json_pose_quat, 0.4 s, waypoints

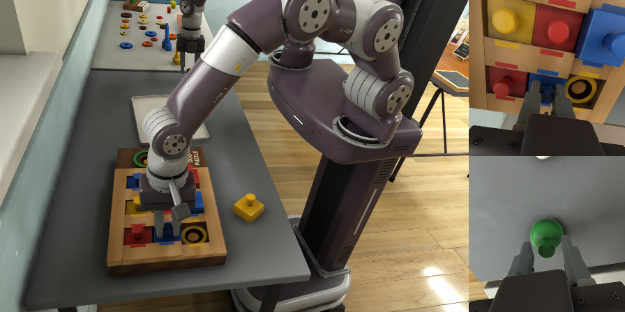R 298 -479 56, 0 1 -100, 99 -12 -1, 40. L 505 255 65, -1 0 -100, -99 12 1, 20. Base. Camera 588 718 603, -32 -73 -60, -94 31 12
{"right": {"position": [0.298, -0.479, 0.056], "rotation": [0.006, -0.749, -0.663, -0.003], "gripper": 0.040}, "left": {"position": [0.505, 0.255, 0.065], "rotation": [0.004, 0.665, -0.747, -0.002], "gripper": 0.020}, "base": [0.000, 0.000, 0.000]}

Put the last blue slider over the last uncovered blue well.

{"right": {"position": [0.298, -0.479, 0.054], "rotation": [0.005, -0.749, -0.663, -0.002]}, "left": {"position": [0.508, 0.254, 0.065], "rotation": [0.003, 0.665, -0.747, 0.000], "gripper": 0.010}}
